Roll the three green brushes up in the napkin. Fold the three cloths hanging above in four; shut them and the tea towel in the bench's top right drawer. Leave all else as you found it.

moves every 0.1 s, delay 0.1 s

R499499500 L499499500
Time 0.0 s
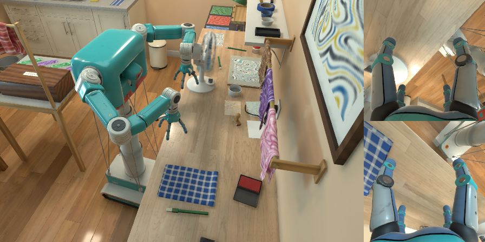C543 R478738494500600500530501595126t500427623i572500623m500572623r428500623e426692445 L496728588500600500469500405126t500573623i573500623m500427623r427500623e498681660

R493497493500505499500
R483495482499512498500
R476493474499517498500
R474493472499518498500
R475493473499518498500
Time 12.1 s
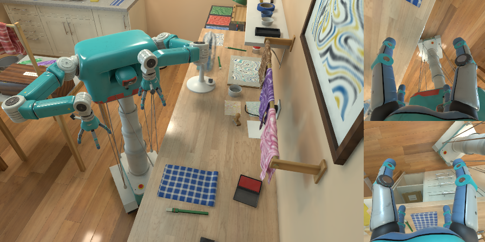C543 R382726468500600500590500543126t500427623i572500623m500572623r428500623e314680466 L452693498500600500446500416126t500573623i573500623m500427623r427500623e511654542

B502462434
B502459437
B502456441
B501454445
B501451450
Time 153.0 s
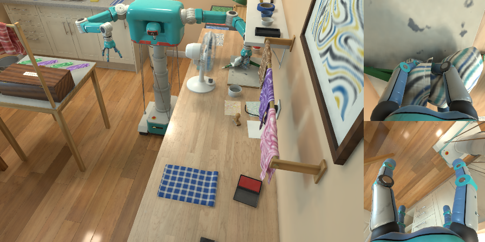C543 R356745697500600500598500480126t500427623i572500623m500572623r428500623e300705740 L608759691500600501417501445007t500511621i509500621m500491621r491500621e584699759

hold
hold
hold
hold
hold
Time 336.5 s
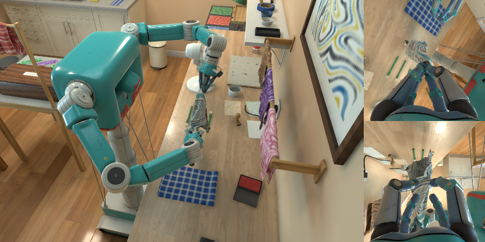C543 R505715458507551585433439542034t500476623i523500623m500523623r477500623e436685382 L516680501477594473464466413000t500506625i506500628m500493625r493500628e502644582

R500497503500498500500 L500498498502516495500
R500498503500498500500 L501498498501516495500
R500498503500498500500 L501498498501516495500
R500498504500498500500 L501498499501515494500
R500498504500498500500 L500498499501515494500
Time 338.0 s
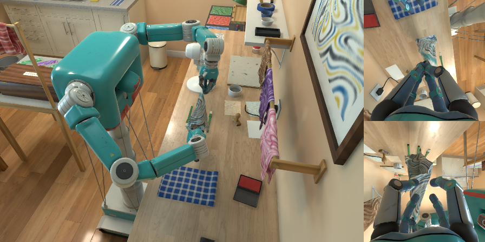C543 R506714463498551586429439534034t500476623i523500623m500523623r477500623e442685387 L519679499491600496404491475000t500506625i507500628m500494624r493500628e502639569

R499498504501498499500 L500498499502515495500
R500498503500498499500 L500498499501516495500
R500498503500498500500 L500498499501515495500
L500498499501509497500
hold
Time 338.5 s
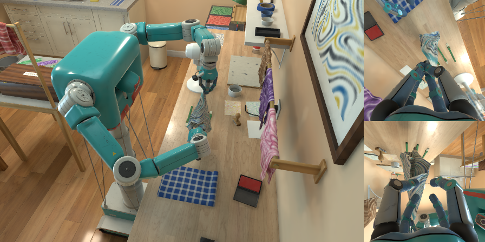C543 R507714465495550586427439531034t500476623i523500623m500523623r477500623e444685389 L520679498499600500400499502000t500506625i507500628m500494624r493500628e502638568

L499499500
hold
hold
hold
hold
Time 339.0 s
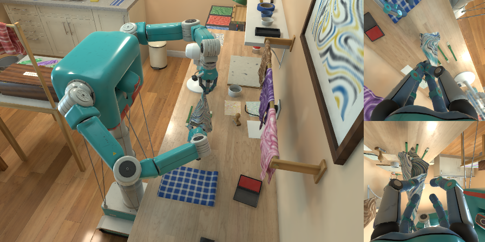C543 R507714465495550586427439531034t500476623i523500623m500523623r477500623e444685389 L520679498500600500400500502000t500506625i507500628m500494624r493500628e502637567

hold
hold
hold
hold
hold
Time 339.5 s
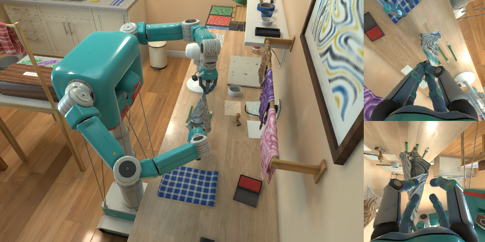C543 R507714465495550586427439531034t500476623i523500623m500523623r477500623e444685389 L520679498500600500400500502000t500506625i507500628m500494624r493500628e502637567

hold
hold
hold
hold
hold
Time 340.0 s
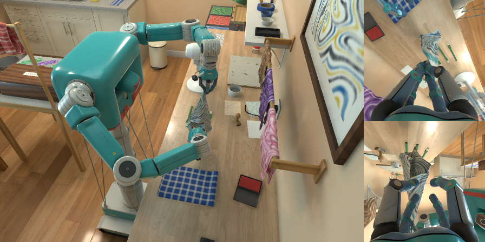C543 R507714465495550586427439531034t500476623i523500623m500523623r477500623e444685389 L520679498500600500400500502000t500506625i507500628m500493624r493500628e502637567

hold
hold
hold
hold
hold
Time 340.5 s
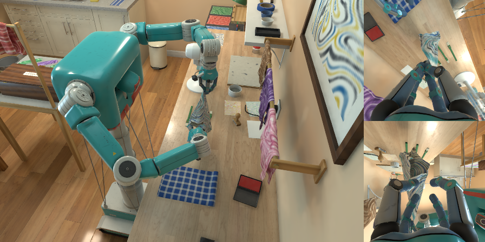C543 R507714465495550586427439531034t500476623i523500623m500523623r477500623e444685389 L520679498500600500400500502000t500506625i507500628m500493624r493500628e502637567

hold
hold
hold
hold
hold
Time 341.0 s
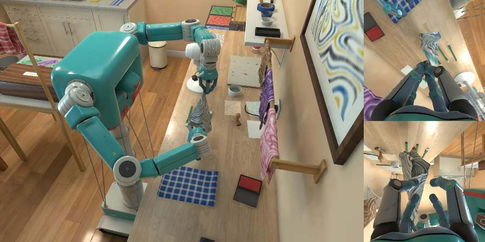C543 R507714465495550586427439531034t500476623i523500623m500523623r477500623e444685389 L520679498500600500400500502000t500506625i507500628m500493624r493500628e502637567

hold
hold
hold
hold
hold
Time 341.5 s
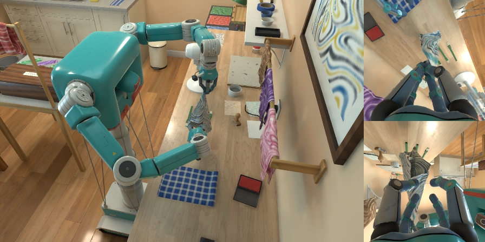C543 R507714465495550586427439531034t500476623i524500623m500523623r477500623e444685389 L520679498500600500400500502000t500506625i507500628m500493624r493500628e502637567

hold
hold
hold
hold
hold
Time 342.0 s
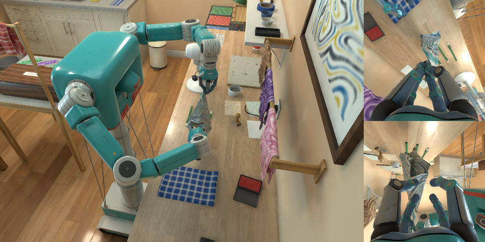C543 R507714465495550586427439531034t500476623i523500623m500523623r477500623e444685389 L520679498500600500400500502000t500506625i507500628m500493624r493500628e502637567

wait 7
R502505503502504500500t500499500i501500500m500501500r499500500
R504513505504507499500e494510502
R505516506504509499500r499500500
R506516506504509500500
R506516506505509500500
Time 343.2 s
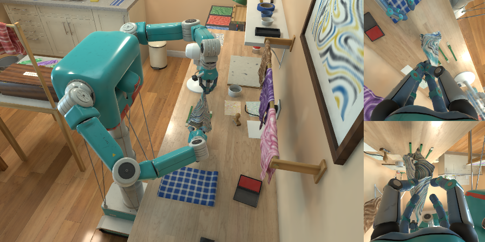C543 R509718467502546589430438534035t500475623i524500623m500524623r476500623e442689390 L520679498500600500400500502000t500506625i506500628m500493624r493500628e502637567

R506516506505509499500
R505516506505509499500
R505514505504508500500
R503508503502505500500 Lm500521487
hold
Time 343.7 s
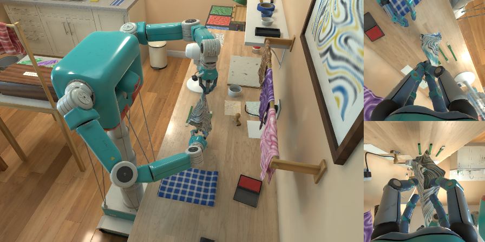C543 R513727470517538591436434539036t500475623i524500623m500524623r476500623e438697394 L520679498500600500400500502000t500506625i506500628m500493624r493500628e502637567

R499499501
hold
hold
hold
hold
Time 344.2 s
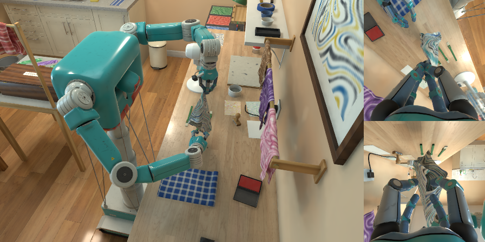C543 R513728470518538591436434540036t500475623i524500623m500524623r476500623e437698395 L520679498500600500400500502000t500506625i507500628m500494624r493500628e502637567

hold
hold
hold
hold
hold
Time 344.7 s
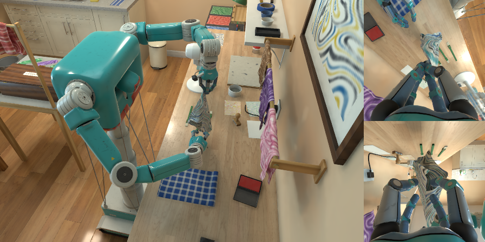C543 R513728470518538591436434540036t500475623i524500623m500524623r476500623e437698394 L520679498500600500400500502000t500506625i507500628m500494624r493500628e502637567

hold
hold
hold
hold
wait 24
R501502508t500499500i502500500m500502500r498500500
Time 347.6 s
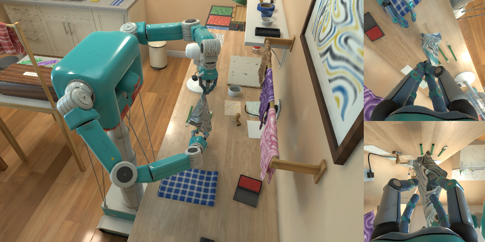C543 R513728470518538591436434540036t500475623i524500623m500524623r476500623e437698394 L520679498500600500400500502000t500506625i507500628m500494624r493500628e502637567

R503505515t500493500i507500500m500507500r493500500
R504506519i507500500m500507500
R504505518
R504505518
R504505518e508502512
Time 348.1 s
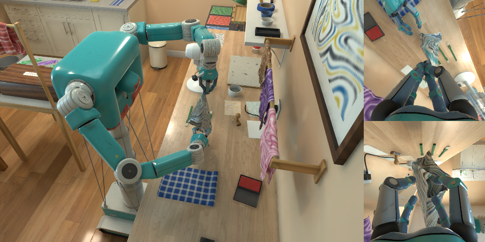C543 R515731478518538591436434540049t500469623i531500623m500531623r469500623e440700400 L520679498500600500400500502000t500506625i507500628m500494624r493500628e502637567

R503505516e507501511
R502504513e505501510
R502504513e504502510
R502504513e505503510
R502504513e504502510
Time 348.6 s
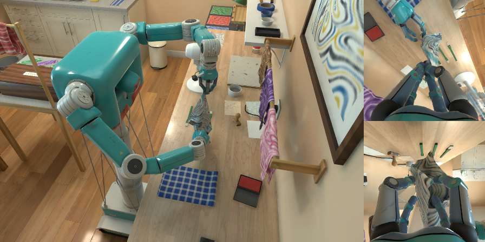C543 R517735486518538591436434540050t500468623i532500623m500532623r469500623e444701406 L520679498500600500400500502000t500506625i507500628m500494624r493500628e502637567

R502503513
R501503513
R501504512
R501502507
hold
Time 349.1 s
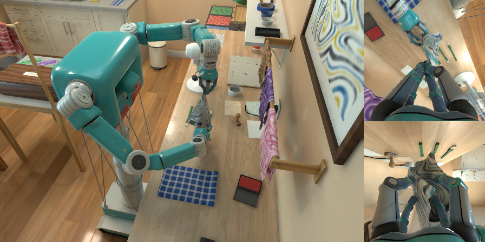C543 R519737493518538591436434540050t500468623i532500623m500532623r469500623e446702412 L520679498500600500400500502000t500506625i507500628m500494624r493500628e502637567

hold
Rt500504500i495500500m500495500r505500500
Rt500505500r506500500
Rt500505500i495500500m500495500r506500500
Rt500505500i494500500m500495500r506500500
Rt500505500i494500500m500495500r506500500
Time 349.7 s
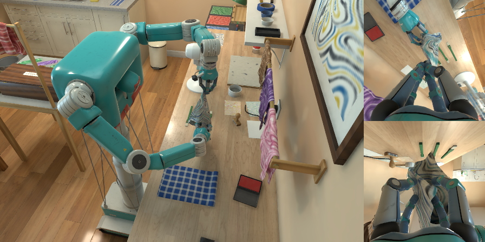C543 R519737493518538591436434540040t500474623i527500623m500527623r474500623e446702412 L520679498500600500400500502000t500506625i507500628m500494624r493500628e502637567

Rt500505500i494500500m500495500r506500500
Rt500505500i494500500m500494500r506500500
Rt500505500i494500500m500494500r506500500
Rt500505500i494500500m500494500r506500500
Rt500505500i494500499m500494499r506500499
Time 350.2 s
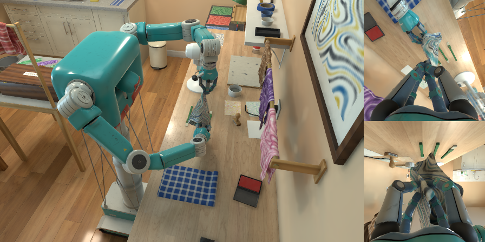C543 R519737493518538591436434540024t500481623i518500624m500519623r483500624e446702412 L520679498500600500400500502000t500506625i507500628m500494624r493500628e502637567

Rt500505500i494500499m500494499r506500499
Rt500505500i494500500m500495500r506500500
Rt500505500m500496500r505500500
Rt500505500i495500500m500495500r505500500
Rt500505500i494500500m500495500r506500500
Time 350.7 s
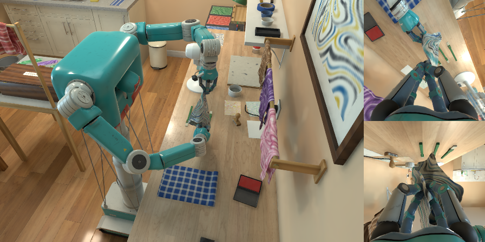C543 R519737493518538591436434540009t500489623i511500624m500512623r491500623e446702412 L520679498500600500400500502000t500506625i507500628m500494624r493500628e502637567

Rt500505500i494500500m500495500r506500500
Rt500506500i493500500m500494500r508500502
Rt500508499i491500501m500493499r509500500
Rt500509498i496500498m500490501
Rt500505497m500489499
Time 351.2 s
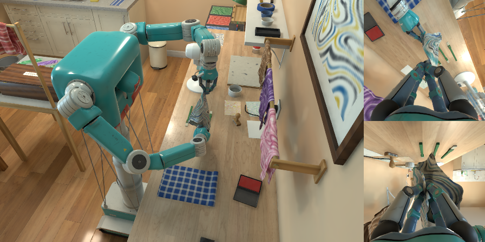C543 R519737493518538591436434540005t500491626i509500628m500509626r493500628e446702412 L520679498500600500400500502000t500506625i507500628m500494624r493500628e502637567

Rt500510495i486500495m500489494r513500495
Rt500514492i478500491m500482487r520500490
Rt500518490i472500487m500476482r526500486
Rt500518490i472500485
Rr525500486
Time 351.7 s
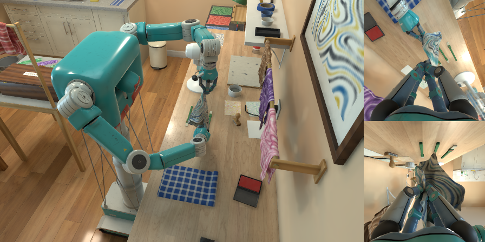C543 R519737492518538591436434540002t500493626i508500628m500508626r496500627e446702412 L520679498500600500400500502000t500506625i507500628m500494624r493500628e502637567

Rm500477485
hold
hold
hold
hold
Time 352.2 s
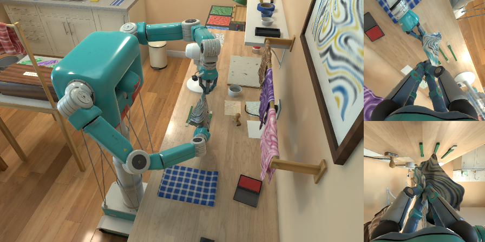C543 R519737492518538591436434540003t500493626i508500628m500509626r497500627e446702412 L520679498500600500400500502000t500506625i507500628m500494624r493500628e502637567

hold
hold
hold
hold
hold
